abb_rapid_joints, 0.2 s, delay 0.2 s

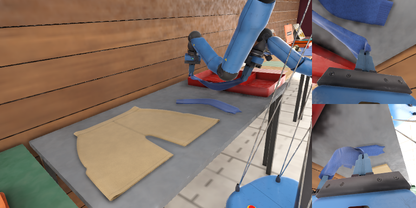R joints -49 -7 138 3 -110 -36, 294 43 154, 20 29 -94, -98 9 -18, 3. L joints -3 22 102 1 -111 -31, 583 186 155, 23 -2 -97, 56 82 11, 3. Torso joints 686. Base. Camera -485 921 458, 85 -38 -36, -43 -90 -8
T_ROB_R: MoveAbsJ [-48.6,-7.1,137.6,2.8,-110.0,-36.1], vmax, fine, tool0;
T_ROB_R: g_MoveTo 3.0;
T_ROB_L: MoveAbsJ [-3.1,21.7,102.3,0.6,-110.6,-31.3], vmax, fine, tool0;
T_ROB_L: g_MoveTo 3.4;
Set_torso [685.8];
Set_base [0.0,0.0,0.0];

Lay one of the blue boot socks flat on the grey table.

T_ROB_R: MoveAbsJ [-50.2,-6.8,131.7,5.9,-106.0,-34.2], vmax, fine, tool0;
T_ROB_R: g_MoveTo 0.0;
T_ROB_L: MoveAbsJ [-0.9,19.7,100.1,-0.1,-109.4,-34.0], vmax, fine, tool0;
T_ROB_L: g_MoveTo 0.0;
